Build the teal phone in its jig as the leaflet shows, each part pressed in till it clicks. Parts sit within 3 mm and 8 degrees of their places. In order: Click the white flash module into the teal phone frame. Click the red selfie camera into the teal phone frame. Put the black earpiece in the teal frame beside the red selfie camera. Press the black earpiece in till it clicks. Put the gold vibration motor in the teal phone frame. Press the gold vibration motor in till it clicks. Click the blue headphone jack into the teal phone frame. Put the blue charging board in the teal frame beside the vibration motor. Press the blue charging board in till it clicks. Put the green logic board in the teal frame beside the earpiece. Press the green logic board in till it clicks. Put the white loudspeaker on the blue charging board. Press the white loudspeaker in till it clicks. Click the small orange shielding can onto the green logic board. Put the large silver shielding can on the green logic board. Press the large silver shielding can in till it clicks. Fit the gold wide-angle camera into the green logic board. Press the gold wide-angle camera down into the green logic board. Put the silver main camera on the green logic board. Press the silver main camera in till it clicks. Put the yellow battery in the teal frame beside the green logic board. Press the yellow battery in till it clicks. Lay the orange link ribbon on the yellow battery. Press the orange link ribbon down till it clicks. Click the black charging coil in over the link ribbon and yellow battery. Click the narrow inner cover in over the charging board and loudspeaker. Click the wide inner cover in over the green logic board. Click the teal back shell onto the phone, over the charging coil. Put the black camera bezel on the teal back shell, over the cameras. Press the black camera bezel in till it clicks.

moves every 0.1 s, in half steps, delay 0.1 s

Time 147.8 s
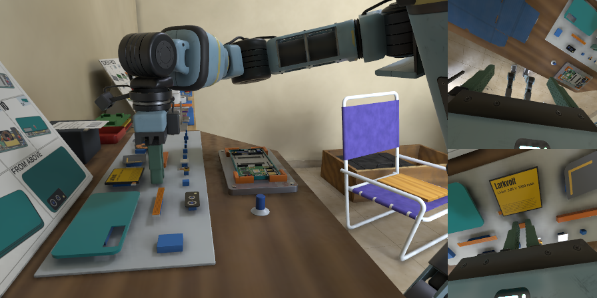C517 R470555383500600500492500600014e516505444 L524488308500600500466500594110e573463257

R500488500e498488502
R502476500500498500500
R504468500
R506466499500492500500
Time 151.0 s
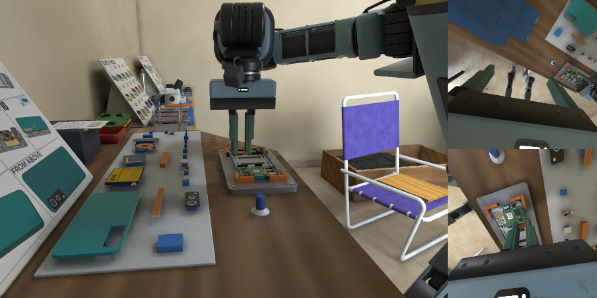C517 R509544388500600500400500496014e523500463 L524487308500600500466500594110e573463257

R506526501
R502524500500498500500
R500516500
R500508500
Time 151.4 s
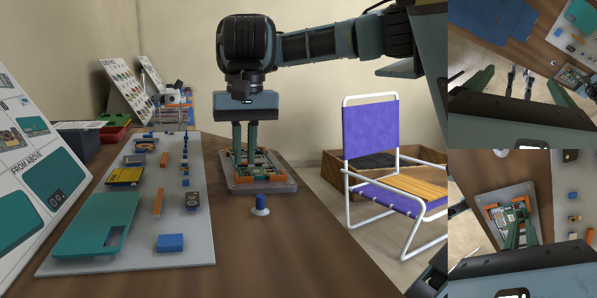C517 R510549388500600500400500492014e524502463 L524488308500600500466500594110e573463257

hold
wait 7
R500502500
hold
R500502500
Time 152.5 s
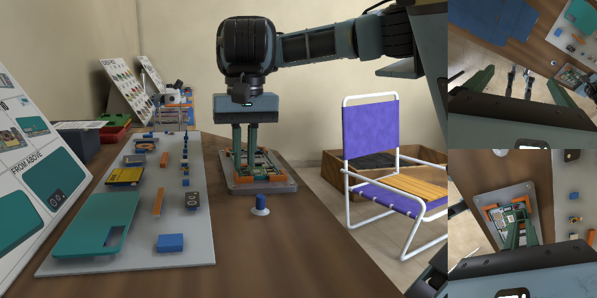C517 R510550388500600500400500492014e524502463 L524488308500600500466500594110e573463257

R500504500
hold
R498504500
hold
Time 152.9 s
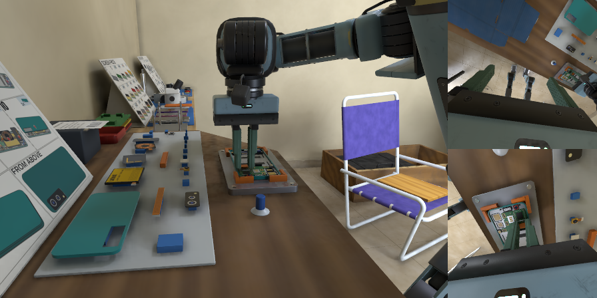C517 R510551388500600500400500492014e524502464 L524488308500600500466500594110e573463257

R500502500
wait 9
R498500500
hold
hold
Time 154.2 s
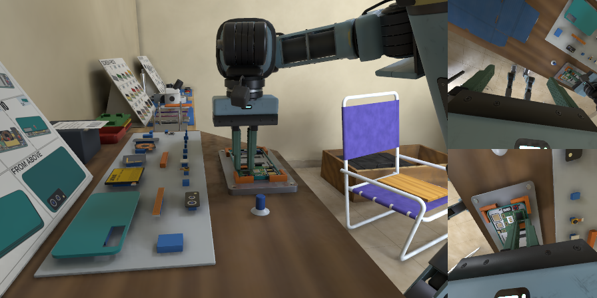C517 R510551388500600500400500492014e524503464 L524488308500600500466500594110e573463257

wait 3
R500500502
hold
R500500500
R500500500500500500505
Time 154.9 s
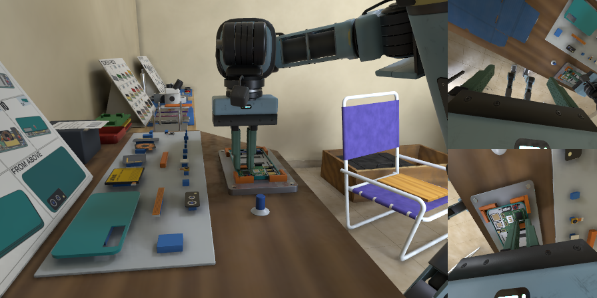C517 R510551388500600500400500492014e524503464 L524488308500600500466500594110e573463257

hold
hold
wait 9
R500498500
R502498500
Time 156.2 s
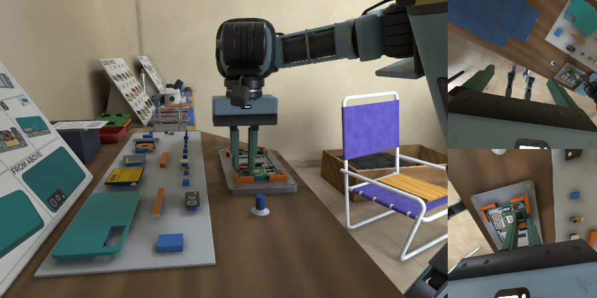C517 R510551388500600500400500492019e524503464 L524488308500600500466500594110e573463257

R504498500
R508498501
R510500501
R510500501
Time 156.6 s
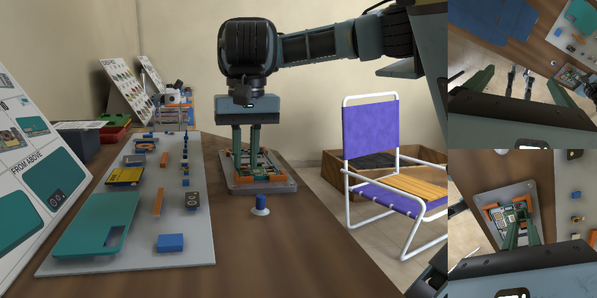C517 R511551388500600500400500492019e525502464 L524488308500600500466500594110e573463257

R510500501502498500500
R510500501
hold
R502502502
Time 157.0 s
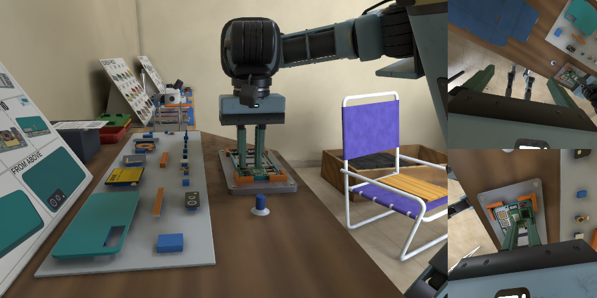C517 R513551388500600501400500491019e525503464 L524488308500600500466500594110e573463257

hold
R502502500
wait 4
R500502500
hold
hold
R500502500
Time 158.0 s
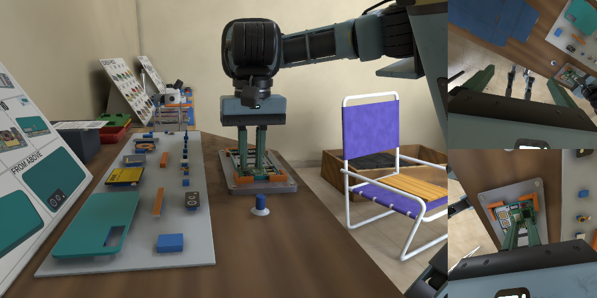C517 R513551389500600501400500491019e525503464 L524488308500600500466500594110e573463257

R500504500
hold
hold
R500504500
hold
R500506500
hold
hold
R500508500
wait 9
R500504500
R500496500
R498484500500502500500
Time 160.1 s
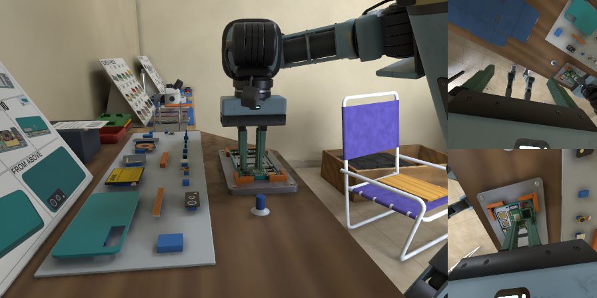C517 R513551389500600501400500491019e525503464 L524487308500600500466500594110e573463257

R496474500500504500500
R494472502500508500500
R490476505500514500510
R483486507500522500500
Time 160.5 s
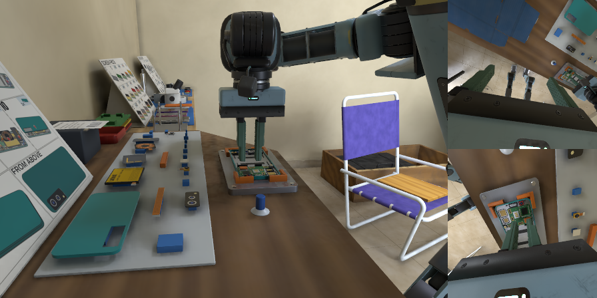C517 R513547389500600501400500494019e524501464 L524487308500600500466500594110e573463257

R479496508500528500500
R479500510500530500500
R479502512500530500500
R477502510500530500500e502492506
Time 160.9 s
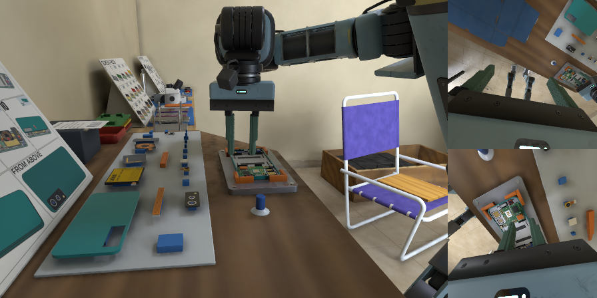C517 R508545390500600501401500514029e525501465 L524487308500600500466500594110e573463257

R477502510500532500500
R477500510500530500500
R479500510500530500500
R479500510500530500500
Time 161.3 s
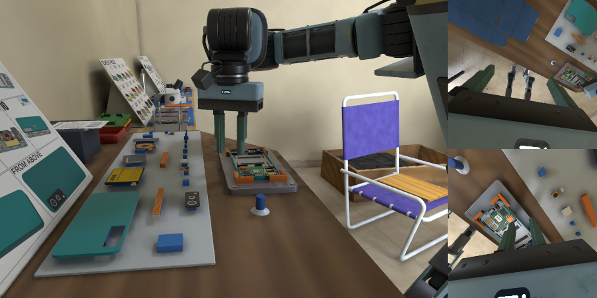C517 R503545393500600501407500537029e525500466 L524488308500600500466500594110e573463257

R479500510500530500500
R479500510500530500500
R479500512500530500500
R479500512500530502500
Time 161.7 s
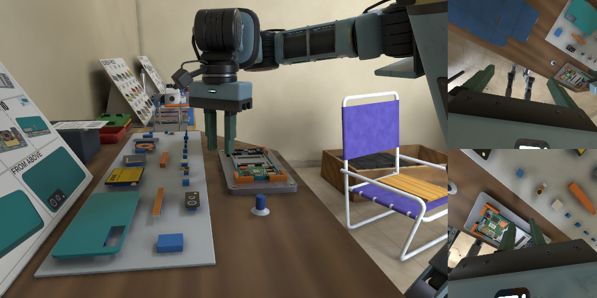C517 R499545395501600500418500557029e526500466 L524488308500600500466500594110e573463257

R479500510500530502500
R477500508500530500500
R477500508500530500500
R479502510500530500500
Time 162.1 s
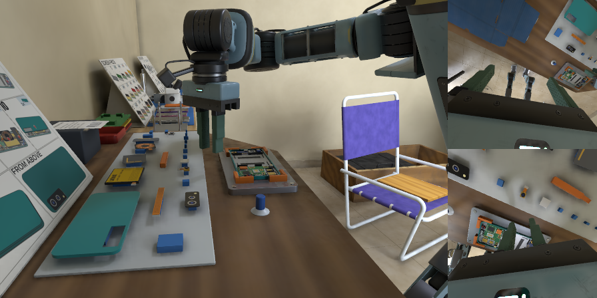C517 R494545397500600500434500575029e526500467 L524487308500600500466500594110e573463257

R479502510500530500500
R479500510500530500500
R479500510500530500500
R477500510500530500500e498494498
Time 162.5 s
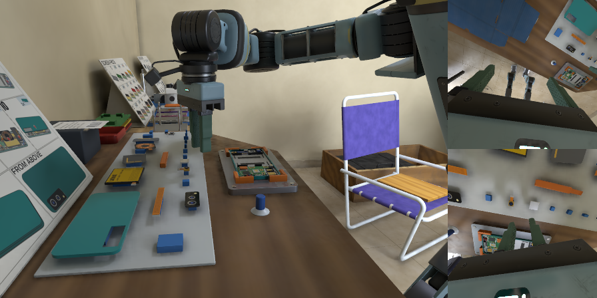C517 R489545399500600500453500588029e526500466 L524487308500600500466500594110e573463257

R477500510500530500500e498492498
R479500510500530502500
R479502508500528502500
R481508508500524500500
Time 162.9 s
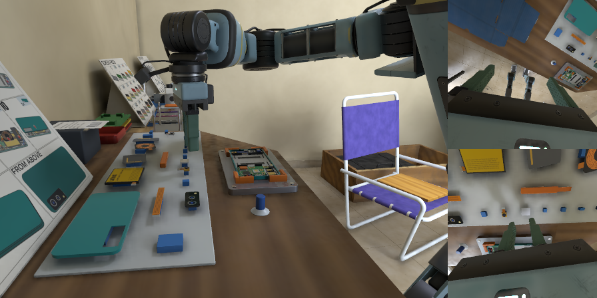C517 R485545401501600500472500596029e525499466 L524487308500600500466500594110e573463257

R484514505500520500500
R490520505500514500500
R496524502500508500500
R498522502
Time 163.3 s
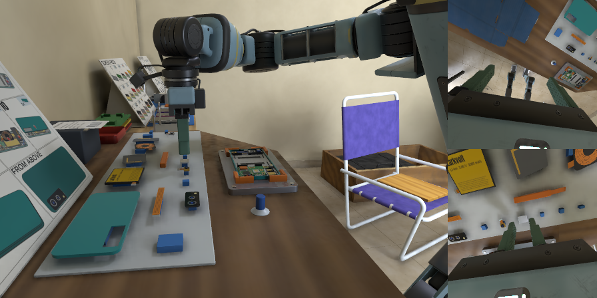C517 R481548403500600500490500599029e525501465 L524488308500600500466500594110e573463257

R498514500
R500506500
hold
hold
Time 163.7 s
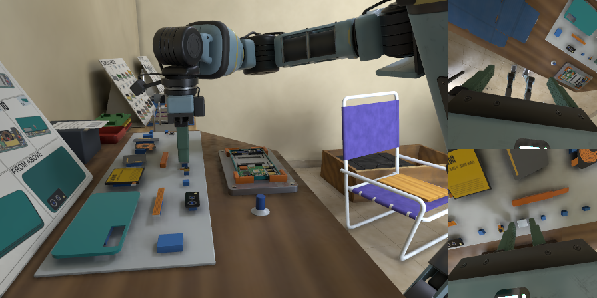C517 R480552403500600500491500600029e525502465 L524488308500600500466500594110e573463257

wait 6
R500502500
hold
R500504500
R500506500
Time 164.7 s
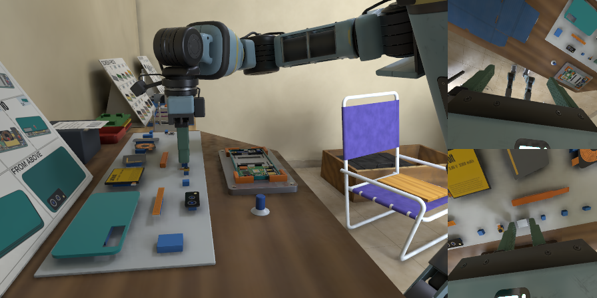C517 R480552403500600500491500600029e525502465 L524488308500600500466500594110e573463257

R500506502
R500504502
R500502500
R500502498
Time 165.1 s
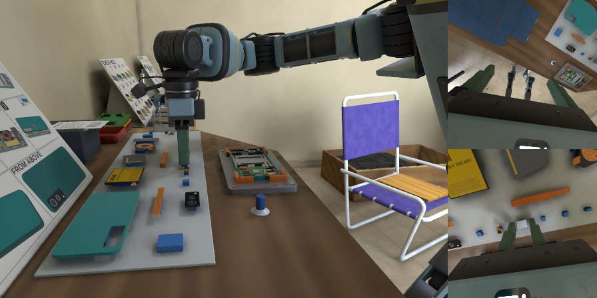C517 R480553403500600500491500600029e526502466 L524488308500600500466500594110e573463257

hold
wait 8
R500498500500500500497
hold
hold
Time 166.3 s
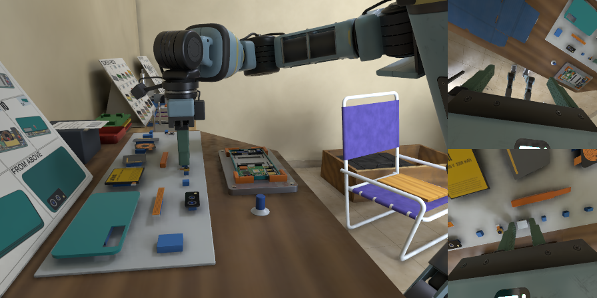C517 R480553403500600500491500600028e526502465 L524488308500600500466500594110e573463257

R500500502500500500497
hold
R500500500500500500497
hold
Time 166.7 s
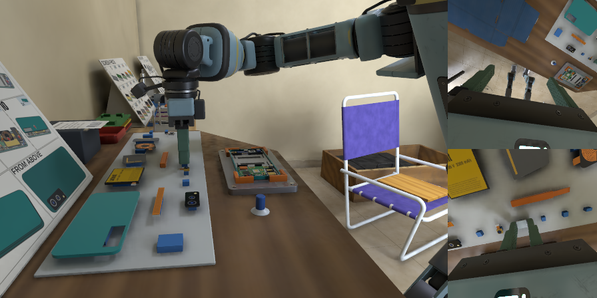C517 R480553403500600500491500600023e526502466 L524488308500600500466500594110e573463257

R500500500500500500497
hold
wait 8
R500496500
R500490500
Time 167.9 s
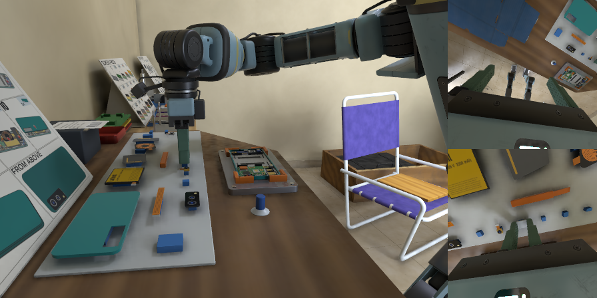C517 R480553403500600500491500600020e526502466 L524488308500600500466500594110e573463257

R502480498
R506472496
R517472489
R530476479
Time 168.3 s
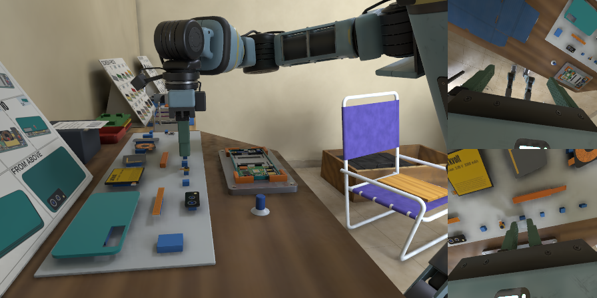C517 R481548403500600500491500600020e525501466 L524488308500600500466500594110e573463257

R544484470
R553492463
R561496461e496498494
R563496461e493496491
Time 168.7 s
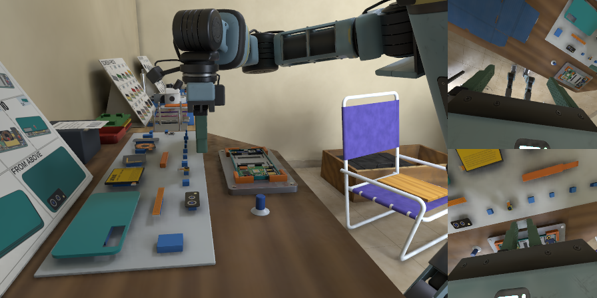C517 R492545396500600500491500600020e525501465 L524488308500600500466500594110e573463257

R563496459
R561498459
R553504465500502498500
R542512472
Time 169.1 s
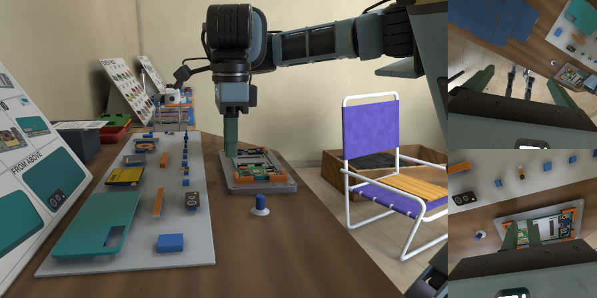C517 R504544388500600500491500600020e523501462 L524487308500600500466500594110e573463257

R529518482
R517520491
R506518496
R500514498
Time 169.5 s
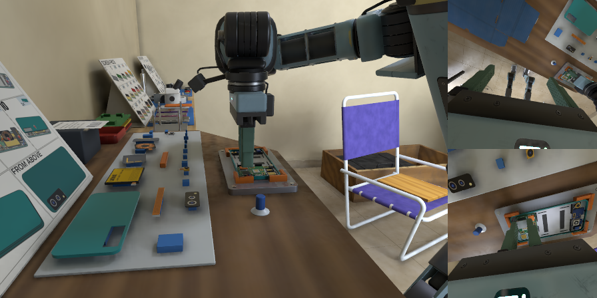C517 R511548384501600500492500600020e522504459 L524488308500600500466500594110e573463257

R500508500
hold
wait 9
R500502500
R500504500
